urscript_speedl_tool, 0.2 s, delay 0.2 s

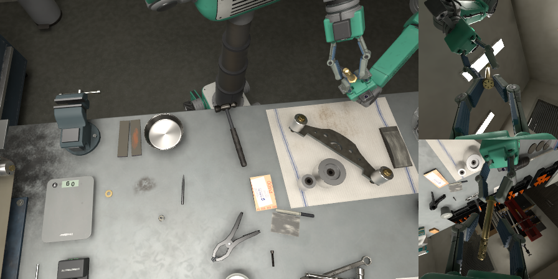R 328 549 366, 33 69 -64, 81 -55 -18, 36. L 357 593 375, -59 -77 -26, -70 64 -32, 19. Base. Camera 1010, 0 94 34, 100 0 0

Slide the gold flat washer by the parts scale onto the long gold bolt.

speedl(in_tool([-0.007, -0.010, -0.091, 0.00, -0.01, 0.05]), a=5) # right
rq_move(176) # right
speedl(in_tool([0.000, 0.000, 0.000, 0.00, 0.00, 0.00]), a=5) # left
rq_move(254) # left
set_base([0.000, 0.000, 0.00])
